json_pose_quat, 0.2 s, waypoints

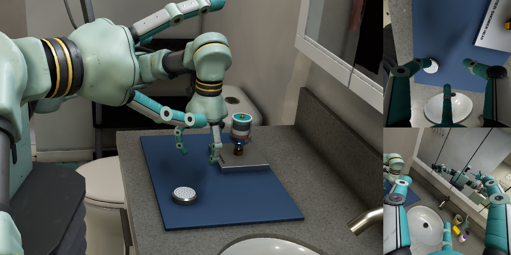R 395 -104 487, 71 70 -7, 70 -71 -1, 142, tips 0 -82 147, 71 41 147, -71 41 147. L 422 367 110, 0 0 -100, 52 85 0, 70, tips 0 43 146, 37 -21 146, -38 -22 147. Base. Camera 441 -700 675, -4 90 -43, 99 8 6
{"right": {"position": [0.395, -0.104, 0.487], "rotation": [0.260, -0.679, -0.274, -0.630], "gripper": 0.142, "thumb": [0.000, -0.082, 0.147], "index": [0.071, 0.041, 0.147], "middle": [-0.071, 0.041, 0.147]}, "left": {"position": [0.422, 0.367, 0.110], "rotation": [0.001, -0.270, -0.963, -0.002], "gripper": 0.070, "thumb": [0.000, 0.043, 0.146], "index": [0.037, -0.021, 0.146], "middle": [-0.038, -0.022, 0.147]}, "base": [0.000, 0.000, 0.000]}

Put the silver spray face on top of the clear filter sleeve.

{"left": {"position": [0.406, 0.341, 0.090], "rotation": [0.002, -0.010, -1.000, -0.001], "gripper": 0.071, "index": [0.038, -0.022, 0.147]}}
